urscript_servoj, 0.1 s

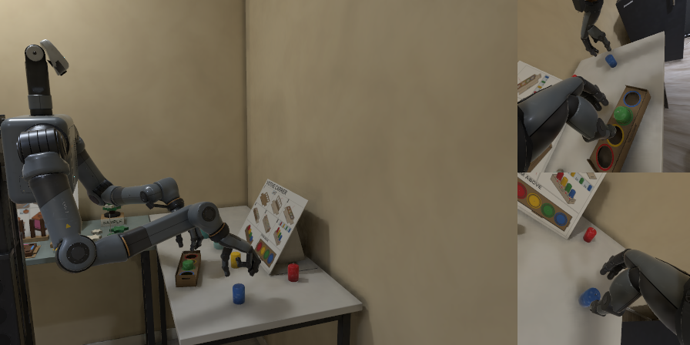R joints 7 22 -11 100 8 -69 26, 584 -297 100, -1 0 -100, 99 -15 -1, 57, tips 17 11 124, 27 84 125, 6 85 125, -13 40 66. L joints 21 25 -52 111 24 -65 14, 474 -41 110, 0 -1 -100, -64 77 0, 41, tips 17 -17 124, 26 -75 125, 6 -74 125, -13 -42 58. Torso joints 735. Base. Camera 233 -1392 622, 35 92 -18, 93 -36 -1
servoj([0.1241, 0.3851, -0.1927, 1.7514, 0.1393, -1.1996, 0.4603]) # right
rq_move(103) # right
set_thumb([0.017, 0.011, 0.124]) # right
set_index([0.027, 0.084, 0.125]) # right
set_middle([0.006, 0.085, 0.125]) # right
set_ring([-0.013, 0.040, 0.066]) # right
servoj([0.3622, 0.4377, -0.8997, 1.9409, 0.4247, -1.1334, 0.2393]) # left
rq_move(146) # left
set_thumb([0.017, -0.017, 0.124]) # left
set_index([0.026, -0.075, 0.125]) # left
set_middle([0.006, -0.074, 0.125]) # left
set_ring([-0.013, -0.042, 0.058]) # left
set_torso([0.735])
set_base([0.000, 0.000, 0.0000])

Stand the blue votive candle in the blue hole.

servoj([0.1215, 0.3850, -0.1933, 1.7466, 0.1346, -1.1882, 0.4615]) # right
rq_move(117) # right
set_thumb([0.017, 0.015, 0.124]) # right
set_index([0.027, 0.081, 0.124]) # right
set_middle([0.006, 0.081, 0.124]) # right
servoj([0.3218, 0.5058, -0.8177, 2.0413, 0.4193, -1.2017, 0.2983]) # left
rq_move(147) # left
set_thumb([0.017, -0.018, 0.124]) # left
set_index([0.026, -0.074, 0.125]) # left
set_middle([0.006, -0.075, 0.125]) # left
set_ring([-0.014, -0.041, 0.063]) # left
set_base([0.000, 0.000, -0.0001])
